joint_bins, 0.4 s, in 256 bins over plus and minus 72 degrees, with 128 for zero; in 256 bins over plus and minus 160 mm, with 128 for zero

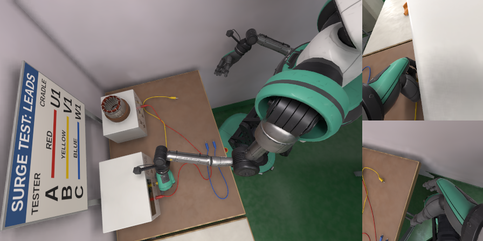R joints -8 16 -18 122 33 -80 81, 340 -25 943, -15 85 -51, 64 -31 -71, 96, tips 15 -12 123, 21 106 124, 4 106 125, -13 107 122, -28 104 102. L joints -6 17 36 95 -15 -98 121, 244 615 877, 28 21 -94, 87 -47 15, 1, tips 18 -35 106, 20 -56 107, 7 -45 63, -10 -43 55, -22 -42 50. Torso joints 396. Base. Camera 97 510 1751, 28 -22 -93, -77 -63 -9

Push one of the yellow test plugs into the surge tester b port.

128 128 128 128 128 128 128 255 128 128 128 128 128 128 128 128 128 128 128 128 128 128 128 129 129 128 126 128 127 127 0 128 127 128 128 129 127 128 128 128 128 128 128 128 128 128 128 128 128 128
